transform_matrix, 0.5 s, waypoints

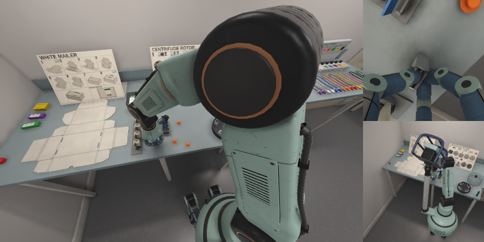R 354 232 924, 0 0 -100, -100 1 0, 2, tips 0 -11 146, 6 4 146, -6 4 146. Base. Head -17 53. Camera 45 188 1477, 57 -18 -80, -29 -96 0
matrix: -0.010 -1.000 0.001 0.354 -1.000 0.010 0.003 0.232 -0.003 -0.001 -1.000 0.924; gripper: 0.002; thumb: 0.000 -0.011 0.146; index: 0.006 0.004 0.146; middle: -0.006 0.004 0.146
base: 0.000 0.000 0.000
head: -0.297 0.926

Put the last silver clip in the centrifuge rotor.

matrix: -0.010 -1.000 0.001 0.351 -1.000 0.010 0.003 0.209 -0.003 -0.001 -1.000 0.951; gripper: 0.001; thumb: 0.000 0.000 0.141; index: -0.005 -0.003 0.138; middle: 0.005 -0.004 0.138
